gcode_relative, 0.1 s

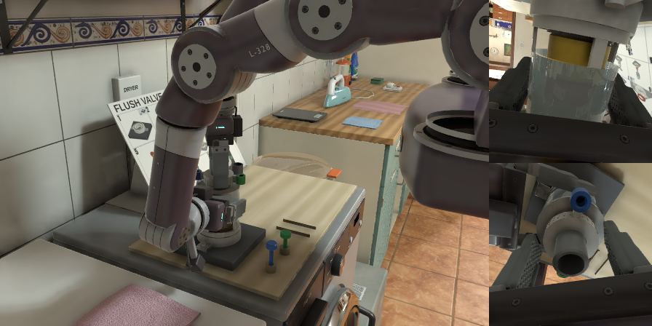R 490 -12 1023, -1 -1 -100, 60 -80 0, 75. L 491 -16 956, 13 -96 -25, 99 13 0, 85. Base. Camera 86 666 1339, 43 -83 -35, -89 -46 2

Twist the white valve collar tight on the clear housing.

T1 G91 G1 X0.1 Y0.2 Z6.2
T2 G91 G1 X0.0 Y0.0 Z0.0 A0.0 B0.0 C0.0 S75.0
